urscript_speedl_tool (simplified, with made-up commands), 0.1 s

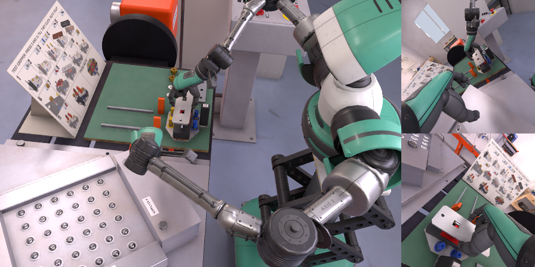R 3 846 925, 0 100 -1, -100 0 7, 34, tips 15 12 124, 15 78 125, 7 45 63, -10 42 56, -22 42 51. L -66 772 637, -1 98 21, 2 21 -98, 67, tips 15 -6 125, 24 -88 126, 6 -88 125, -10 -40 66, -21 -39 59. Base. Camera 951, 5 73 68, 100 -7 0

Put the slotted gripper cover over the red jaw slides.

right: speedl(in_tool([-0.001, 0.004, 0.010, 0.00, 0.00, 0.00]), a=5)
right: rq_move(204)
right: set_thumb([0.000, 0.000, 0.000])
right: set_index([0.000, 0.000, 0.000])
right: set_middle([0.000, 0.000, 0.000])
right: set_ring([0.000, 0.000, 0.000])
right: set_little([0.000, 0.000, 0.000])
left: speedl(in_tool([0.000, 0.000, 0.000, 0.00, 0.00, 0.00]), a=5)
left: rq_move(75)
left: set_thumb([0.000, 0.000, 0.000])
left: set_index([0.000, 0.000, 0.000])
left: set_middle([0.000, 0.000, 0.000])
left: set_ring([0.000, 0.000, 0.000])
left: set_little([0.000, 0.000, 0.000])
set_base([0.000, 0.000, 0.00])
